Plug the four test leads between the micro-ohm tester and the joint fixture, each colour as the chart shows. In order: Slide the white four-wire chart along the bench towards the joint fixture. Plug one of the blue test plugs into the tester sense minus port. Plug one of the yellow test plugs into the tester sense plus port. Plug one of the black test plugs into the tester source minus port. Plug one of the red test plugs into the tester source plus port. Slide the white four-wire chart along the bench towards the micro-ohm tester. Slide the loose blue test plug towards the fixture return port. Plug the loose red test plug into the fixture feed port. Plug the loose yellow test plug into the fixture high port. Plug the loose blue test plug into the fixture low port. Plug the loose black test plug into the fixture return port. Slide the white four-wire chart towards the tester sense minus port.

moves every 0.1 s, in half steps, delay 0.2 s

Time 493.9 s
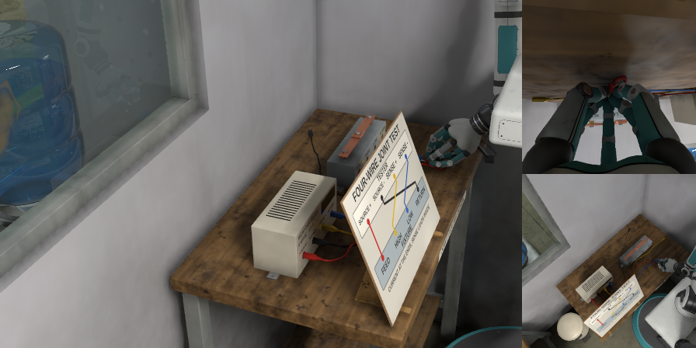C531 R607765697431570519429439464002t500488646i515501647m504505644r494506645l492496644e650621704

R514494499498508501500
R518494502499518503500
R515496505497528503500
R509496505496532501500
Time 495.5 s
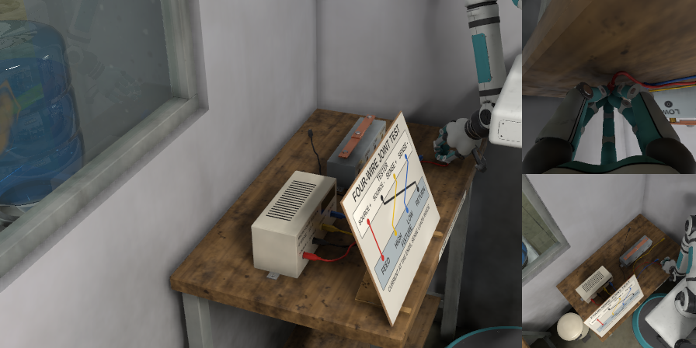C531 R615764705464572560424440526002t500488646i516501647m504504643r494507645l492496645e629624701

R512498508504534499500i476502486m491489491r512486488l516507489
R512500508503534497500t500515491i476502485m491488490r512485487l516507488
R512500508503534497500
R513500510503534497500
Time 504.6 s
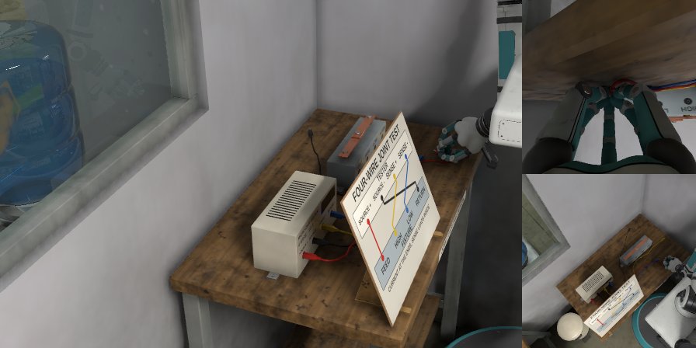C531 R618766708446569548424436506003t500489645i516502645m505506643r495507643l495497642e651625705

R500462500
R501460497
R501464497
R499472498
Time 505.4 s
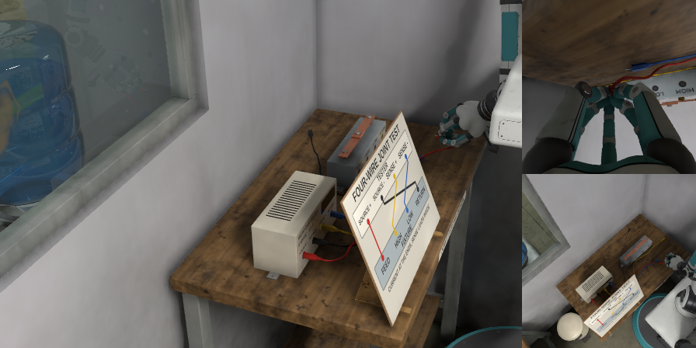C531 R618753708446569548423436506003t500489645i516502645m505506643r495507643l495497642e651611700

hold
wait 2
R495496487499498498500
R485492474499496496500
R478490461496494495500
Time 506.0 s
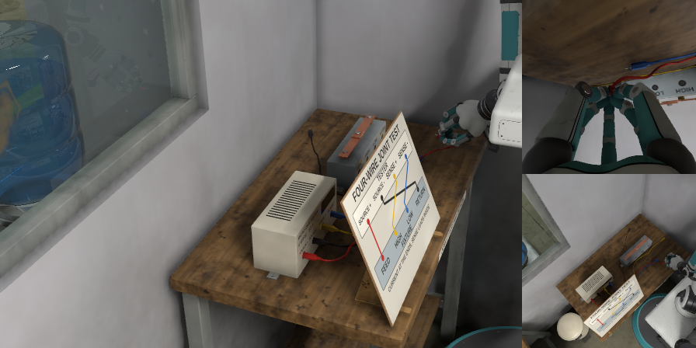C531 R618753708446569548423436506003t500489645i516502645m505506643r495507643l495497642e650610700

R472490451496492495500
R462492442497488493500
R452496437498482490500
R440502440502478489500
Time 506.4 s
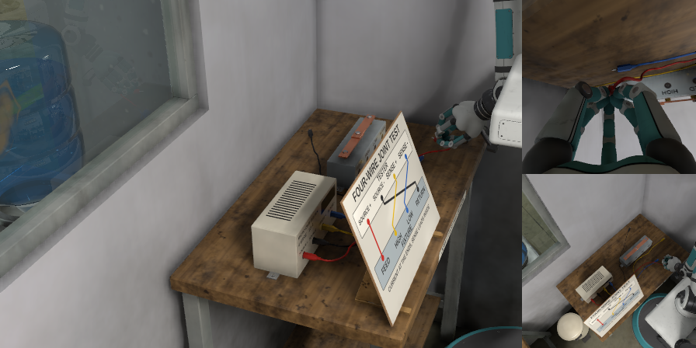C531 R612751699446572543421439503003t500488645i516502645m505506643r495507643l495497642e640607698

R431506443505474490500
R425504446508472493500
R424498448510472494500
R425490450511472496500
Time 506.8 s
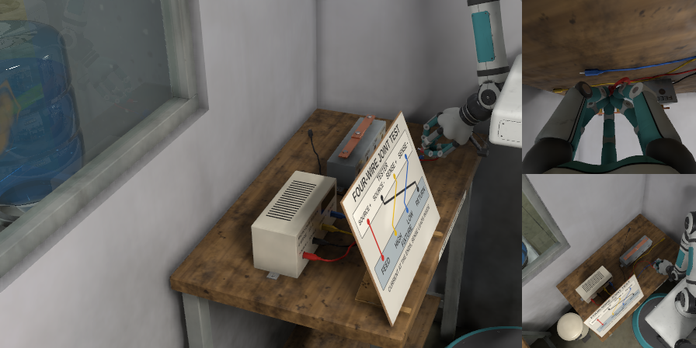C531 R600752688446576536417445491003t500488645i516502645m505506643r495507643l495497642e623607692

R427484451512472497500
R433480455513476499500
R438480462513480499500
R444488472511484502500
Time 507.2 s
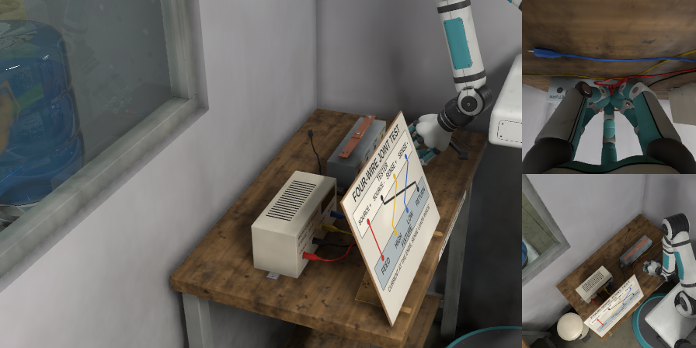C531 R583751677442576530419450469003t500488645i516502645m505506643r495507643l495497642e602605678

R452496482508488503500
R465500488505492502500
R478500494505494502500
R490500495
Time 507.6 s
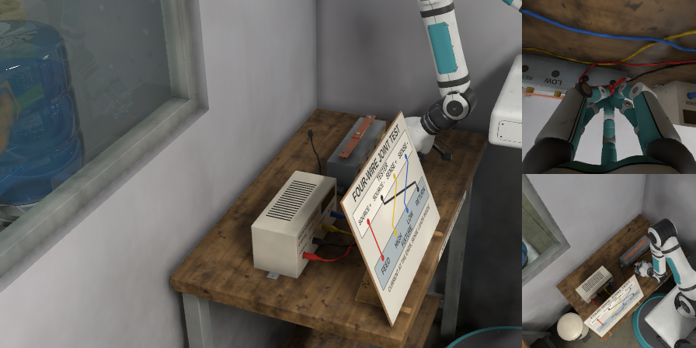C531 R569748670438573529424453454003t500488645i516502645m505506643r495507643l495497642e590603664

hold
hold
hold
hold
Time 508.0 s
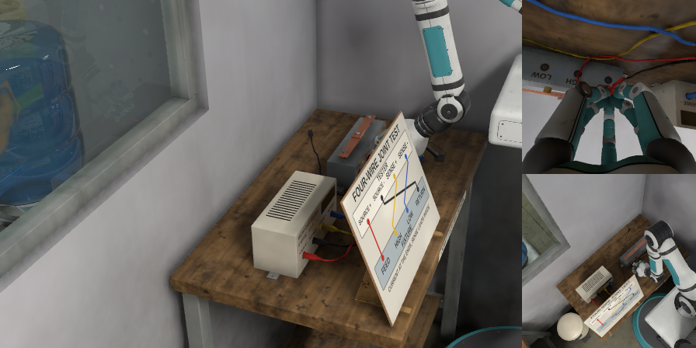C531 R567748669437572529426454452003t500488645i516502645m505506643r495507643l495497642e589604663

hold
R503500503
hold
R503498501
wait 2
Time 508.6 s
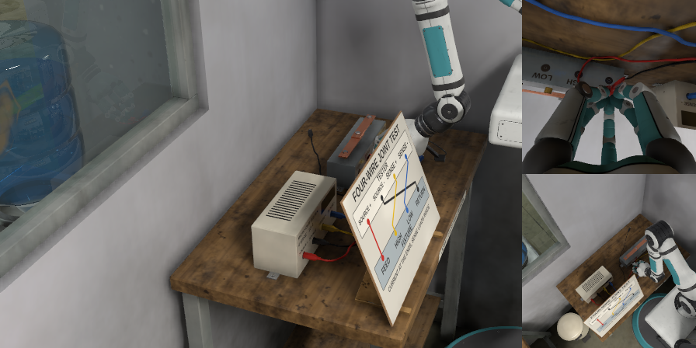C531 R567748670437572529426454452003t500488645i516502645m505506643r495507643l495497642e589604663

R512500504499506498500
R524502506497512499500
R535506508498516501500
R544508513500518500500
R552510518500522500500
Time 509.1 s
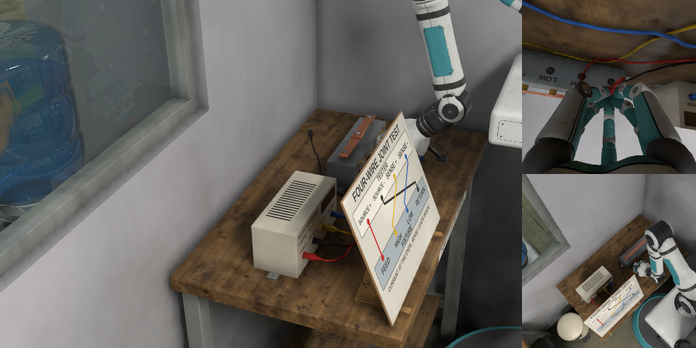C531 R570749670439572532423454457003t500488645i516502645m505506643r495507643l495497642e589605664

R561514523500526500500
R567518529499526498500
R569520533501524497500
R568516538501520497500
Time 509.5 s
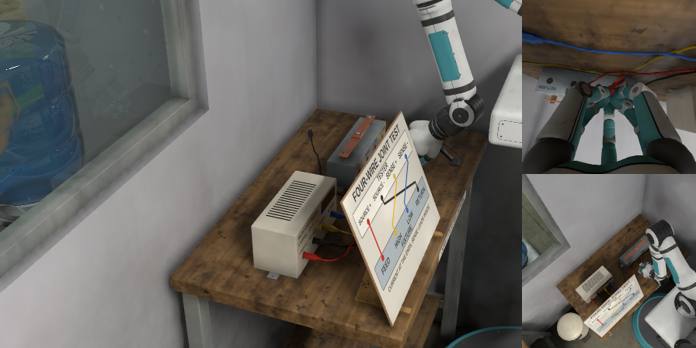C531 R582752675446573542416454471003t500488645i516502645m505506643r495507643l495497642e591611671

R567512540499516498500
R570510541499516498500
R572508541500516500500
R569506540501516502500
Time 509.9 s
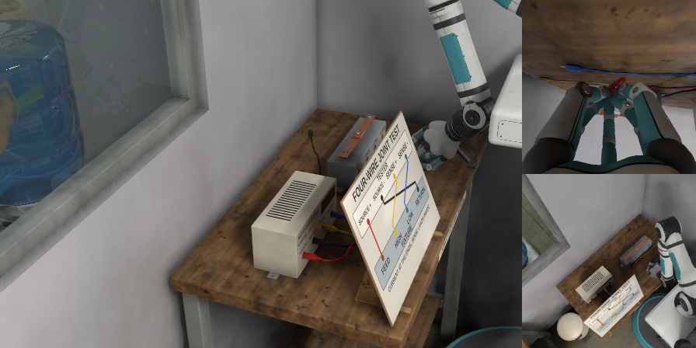C531 R595755682452574548412455482003t500488645i516502645m505506643r495507643l495497642e599615682

R568506542501514502500
R561506547501512502500
R552506555501510502500
R525500563503502501500
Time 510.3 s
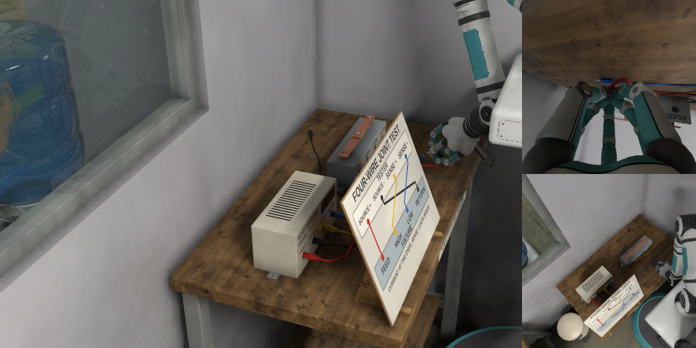C531 R610757691458573554411455492003t500488645i516502645m505506643r495507643l495497642e620619696

R495494564500490500500
R462486547500478500500
R439482526500470500500
R429480504500468500500
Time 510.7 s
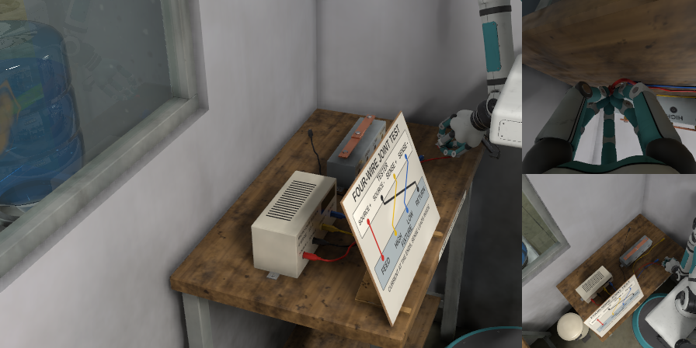C531 R616757705458572554412454492003t500488645i516502645m505506643r495507643l495497642e636615700

R427480490500470500500
R431482471500472500500
R438484456500476500500
R444486445498480501500
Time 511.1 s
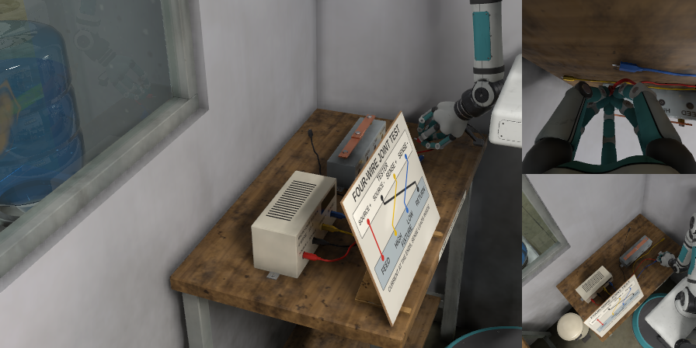C531 R599753706446573542416454471003t500488645i516502645m505506643r495507643l495497642e627607694

R449488441498482501500
R451490440500484500500
R452490437500486500500
R454490437500490500500
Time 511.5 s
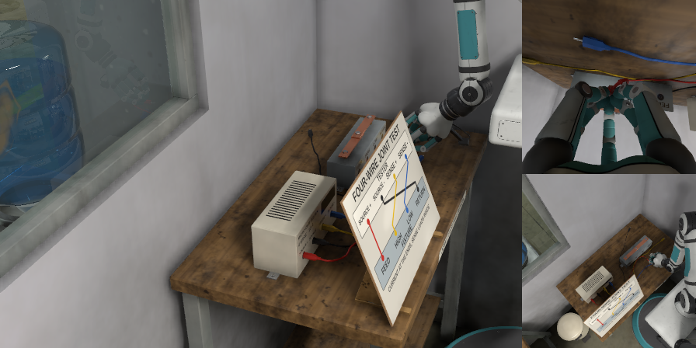C531 R588751696441573534421454460003t500488645i516502645m505506643r495507643l495497642e618605689

R454492438501492502500
R455494440
R461494444
R469494454
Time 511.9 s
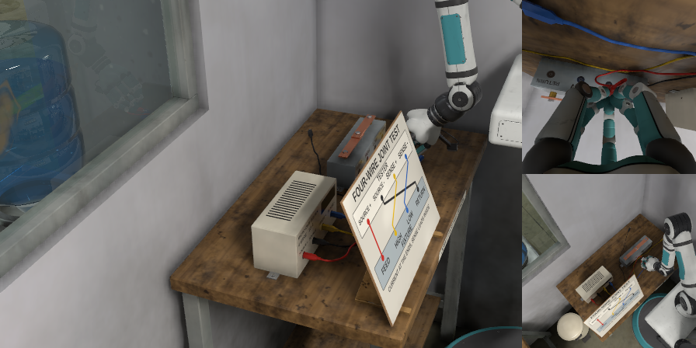C531 R576749681438573529424454453003t500488645i516502645m505506643r495507643l495497642e600604675

R475496465
R481496473
R488496479501498502500
R496498489
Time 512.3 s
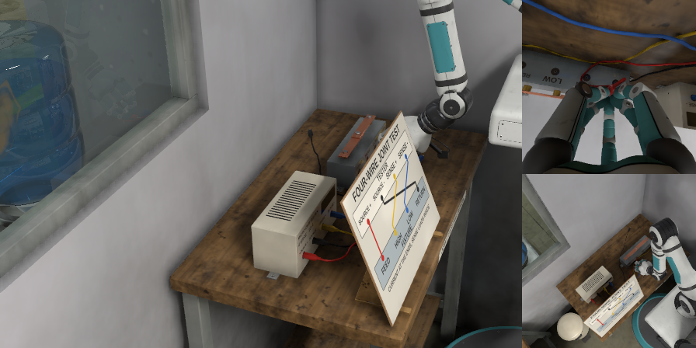C531 R569749672438573529425454453003t500488645i516502645m505506643r495507643l495497642e592603667

hold
R501498502500500500500
hold
R502498499
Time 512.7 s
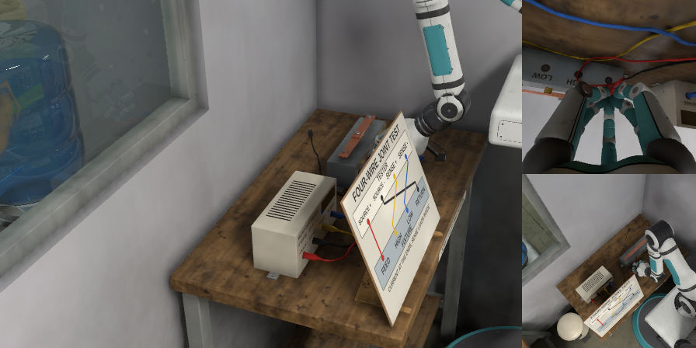C531 R567748669437572529425454452003t500488645i516502645m505506643r495507643l495497642e590603663

hold
hold
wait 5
R499512503
R495526504
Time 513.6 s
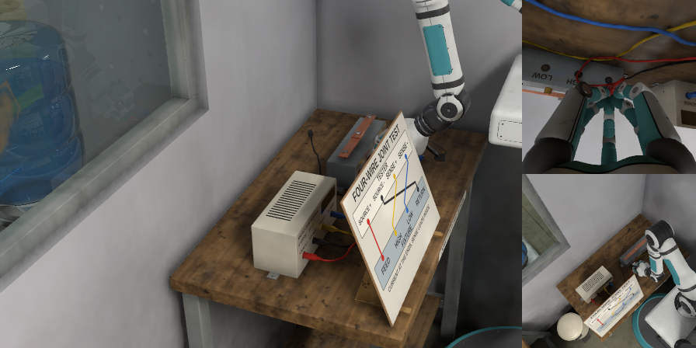C531 R567748669437572529425454452003t500488645i516502645m505506643r495507643l495497642e590603663

R490534506502500499500
R487536505502498499500
R487528505503498501500
R490516506
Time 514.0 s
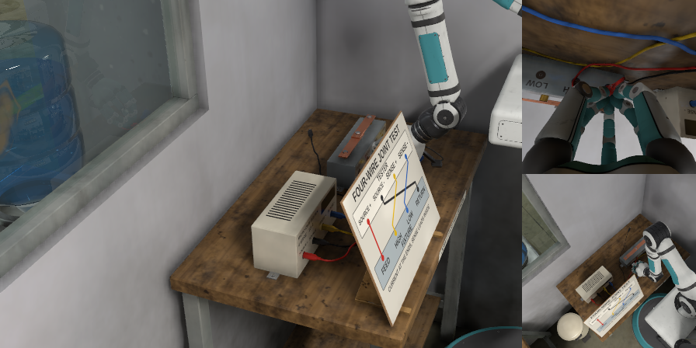C531 R565754670437572529425455452003t500488645i516502645m505506643r495507643l495497642e587608664

R495504504503500501500
hold
hold
hold
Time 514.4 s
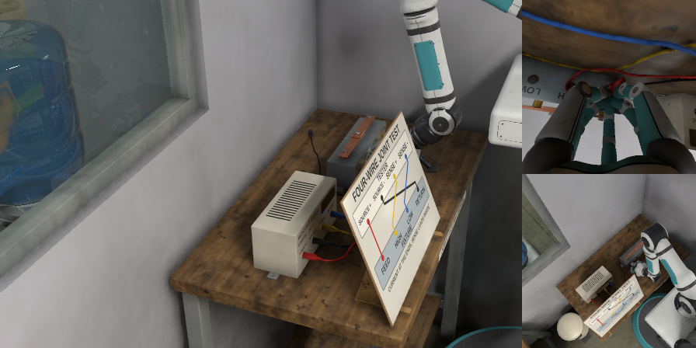C531 R563757671437571530426455450003t500488645i516502645m505506643r495507643l495497642e585613664

hold
R498500501498500501500
R496500501498498501500
R496498501
R497498503
hold
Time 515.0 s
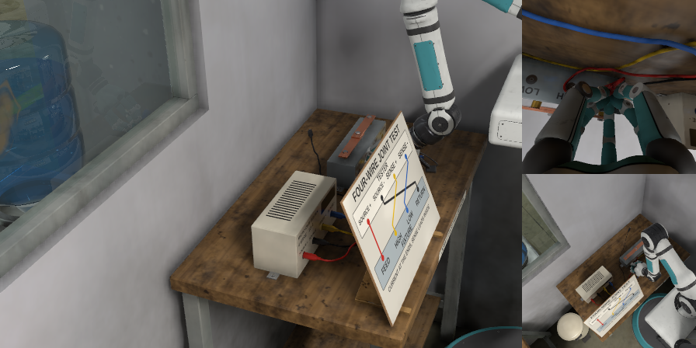C531 R562758671436572529426455450003t500488645i516502645m505506643r495507643l495497642e585613665

R499498503
R496498501
R496498501
R497498503
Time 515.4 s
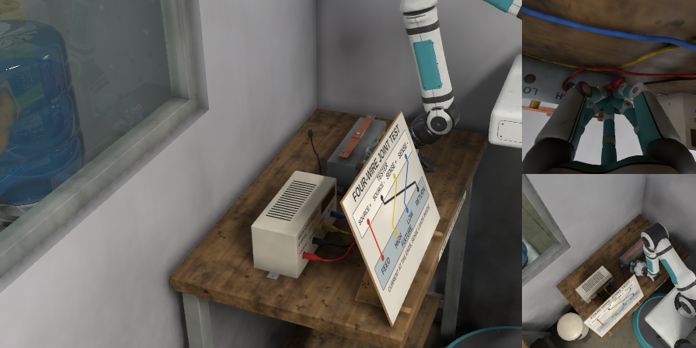C531 R561758672436572529426455450003t500488645i516502645m505506643r495507643l495497642e585613665

hold
R497498503
hold
R503498501500500500500
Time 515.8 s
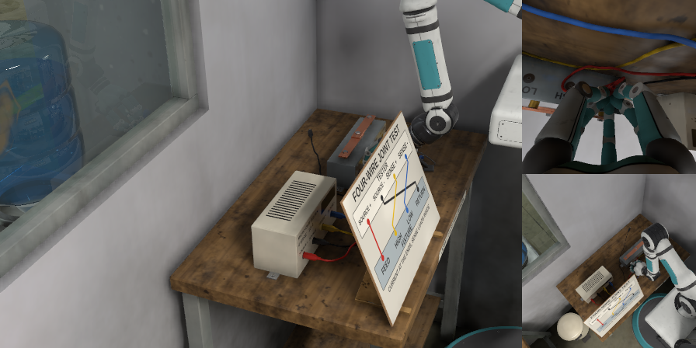C531 R561758672437572529426455450003t500488645i516502645m505506643r495507643l495497642e585613664

hold
hold
hold
hold
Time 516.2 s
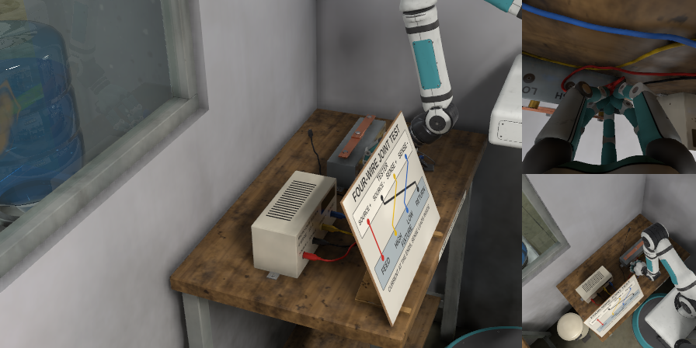C531 R561757672437572529426455450003t500488645i516502645m505506643r495507643l495497642e585612665

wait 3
R502498499501500497500
R500498500
hold
R498498501
R497498503
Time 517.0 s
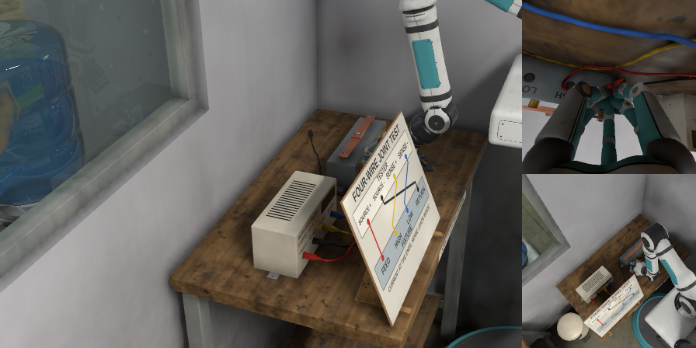C531 R561757672438573529425456450003t500488645i516502645m505506643r495507643l495497642e585612664

R495498504
R495498504
R493498505
R491498506
hold
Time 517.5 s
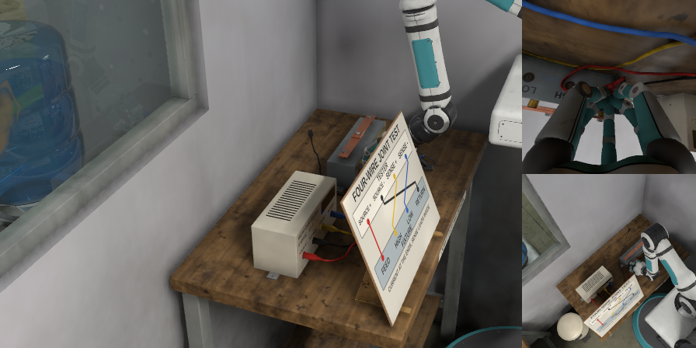C531 R560757672438573529425456450003t500488645i516502645m505506643r495507643l495497642e585611664

hold
hold
R500498500t500516489i476504483m488485486r512484485l516507487
R502498499t500508494i485501491m494493493r506492493l506503494
R500498500t500495500i499497499m504506501r496505501l491498502
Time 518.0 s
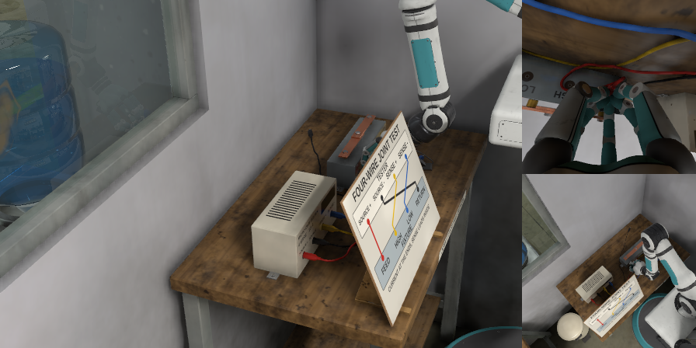C531 R560757672438573529425456450003t500488645i516502645m505506643r495507643l495497642e585611663

R500496500t500489502i507494502m508512504r492511504l484496505
R500494500t500489502
R500494500498502501500t500491502i505495502
R505490496496508506500t500497500i503495501m503504501
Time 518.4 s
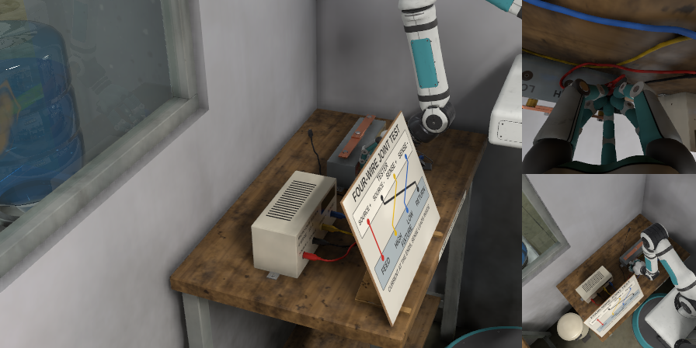C531 R559757672438573529425456450013t500483645i518500645m507510643r491512644l488495643e585611663

R510488494491512510500t500501500i501495501r497504501
R519498493487514511500i500497500
R522510496488516513500t500501500r499501500
R516520498490516513500
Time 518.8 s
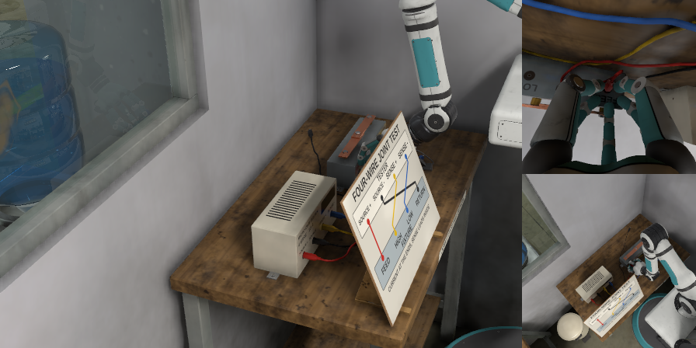C531 R560755671436571530425450457030t500476647i523493647m513518646r487518647l479493647e585611663

R507522502489512511500t500502500i498501500m500499500r501498500l502501500
R503516501494508507500t500505500i495502500m498496500r503496500l505502500
Rt500505500r503496500
R502502499500500500500t500505500i495501500m497497500r503496500l505502500
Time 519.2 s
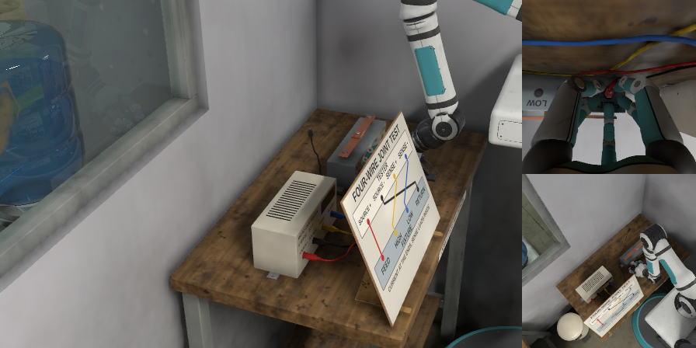C531 R563759671433568531425441468030t500477647i522493647m513519646r486519647l479493647e584618666

R503502501t500505500i495501500m497496500r503495500l505502500
R504502500t500505500i495501500r503495500l505501500
Rt500505500i495502500m497496500r501499500l506501500
R504502499t500505500i499501500m497496500r501499499l506502500
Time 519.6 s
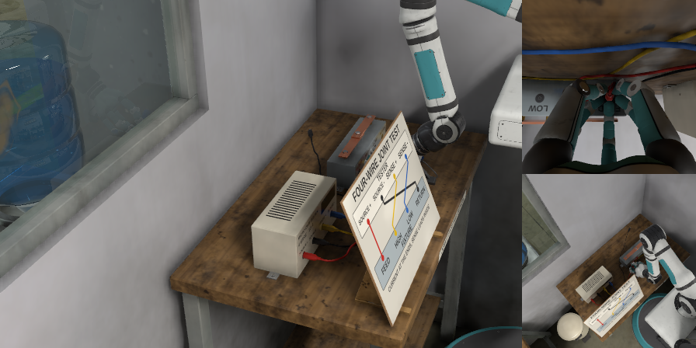C531 R563760671433568531426441470018t500485647i515495647m510514647r490514647l485495647e583619666

R504504500t500500499m497496500l506502499
Rl501500499
Rt500508496i488503494m495493495r508489494l510503494
R500500500
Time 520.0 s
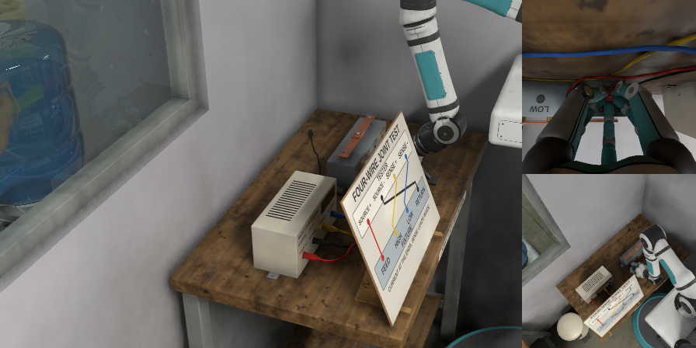C531 R563760671433567531426440470015t500487647i515496648m508511648r489515648l489497648e583620667

R498498501t500508497
R493498505l510503495
R490498506t500508496i488503494m494492495r508489493l511503494
R490498506i487503493m494491494r509489493l512504493
